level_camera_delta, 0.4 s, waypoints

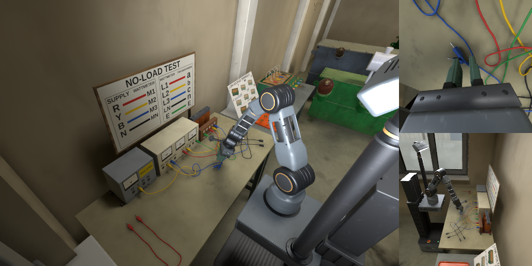R 134 802 790, -37 93 1, 1 0 100, 18. Base. Camera 872, 1 62 78, 100 -2 0

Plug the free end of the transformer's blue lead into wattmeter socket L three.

R469526476500449500506
